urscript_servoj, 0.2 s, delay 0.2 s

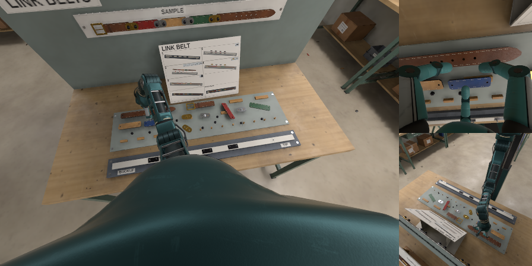R joints -13 39 68 26 -78 139, 607 173 44, -1 -1 -100, -57 -82 1, 57, tips 0 -37 143, 32 18 143, -32 19 143. Torso joints 695. Base. Head -8 62. Camera 93 -9 713, 46 -7 -89, -15 -99 0
servoj([-0.2329, 0.6856, 1.1938, 0.4527, -1.3599, 2.4296])
rq_move(156)
set_thumb([0.000, -0.037, 0.143])
set_index([0.032, 0.018, 0.143])
set_middle([-0.032, 0.019, 0.143])
set_torso([0.695])
set_base([0.000, 0.000, 0.0000])
set_head([-0.1463, 1.0888])

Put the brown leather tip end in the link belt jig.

servoj([-0.2723, 0.8177, 0.8718, 0.5139, -1.2055, 2.2808])
set_middle([-0.033, 0.018, 0.143])
